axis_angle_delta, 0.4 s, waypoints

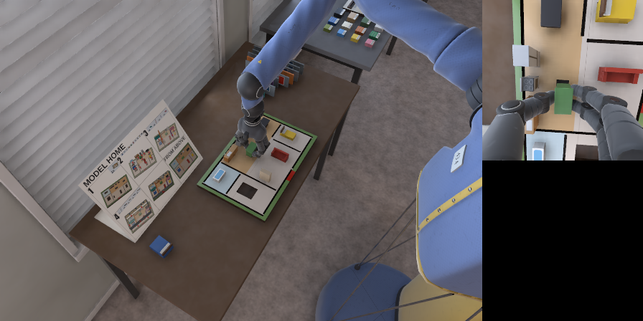R 714 -299 59, 1 -8 -100, -96 28 -3, 20, tips 0 -20 175, 15 22 178, -15 22 178. Base. Camera 526 591 1285, 14 -55 -82, -97 -26 1

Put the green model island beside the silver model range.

position: 0.0 -0.1 0.0; rotation: -0.91 -0.11 0.40 0.6; gripper: 0.5; thumb: 0.0 2.4 -1.1; index: 0.0 -2.2 -0.8; middle: 0.0 -2.1 -0.9
base: 0.0 0.0 0.0
